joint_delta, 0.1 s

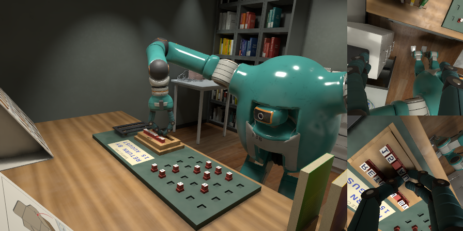R joints 141 102 -116 127 -75 78 91, 384 -325 64, -9 3 -100, -71 70 8, 3, tips 0 -10 145, 12 13 147, -12 7 145. L joints 150 97 -72 118 -46 115 -26, 329 277 321, 0 -1 -100, -1 -100 1, 126, tips 0 75 145, 12 -74 147, -12 -74 147. Torso joints 366. Base. Camera 1002 219 376, -75 -60 -29, -63 77 4

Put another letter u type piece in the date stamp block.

R500500500501499499500502t500498500i500502500m500502500 B500500500
